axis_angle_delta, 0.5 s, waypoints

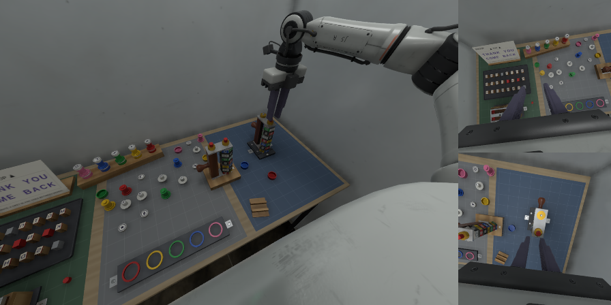R 511 -392 1025, 1 0 -100, 1 -100 0, 26. L 428 319 1135, 38 0 -93, 0 -100 0, 49. Base. Head -25 48. Camera 140 -34 1357, 61 -28 -74, -42 -91 0

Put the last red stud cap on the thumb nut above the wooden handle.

right position: 4.7 17.9 -1.8; rotation: -0.02 0.12 0.99 7.1
left position: 0.1 0.1 -0.1
base: 0.0 0.0 0.0
head: 0.1 0.0
